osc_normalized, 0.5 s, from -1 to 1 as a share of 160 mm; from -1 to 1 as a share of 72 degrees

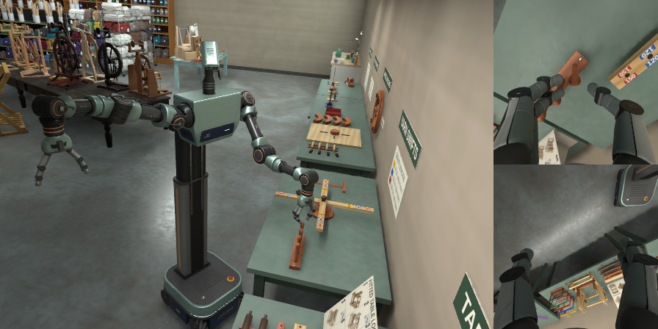R 262 -812 596, 0 0 -100, 0 100 0, 126, tips 0 -75 146, 12 74 147, -12 74 147. L 606 167 153, 0 0 -100, 38 92 0, 35, tips 0 26 145, 12 -26 147, -12 -25 146. Base. Camera 1415 -1146 1170, -62 66 -43, 71 70 5

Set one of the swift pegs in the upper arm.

[0.000, 0.000, 0.000, 0.000, 0.000, 0.000, -1.00, 0.000, 0.000, 0.000, 0.000, 0.000, 0.000, 0.000, 0.000, 0.000, 0.002, 0.001, -0.132, 0.000, 0.000, 0.000, 0.66, 0.000, -0.045, 0.000, 0.000, 0.055, 0.001, 0.000, 0.035, -0.003, 0.000, 0.000, 0.000]
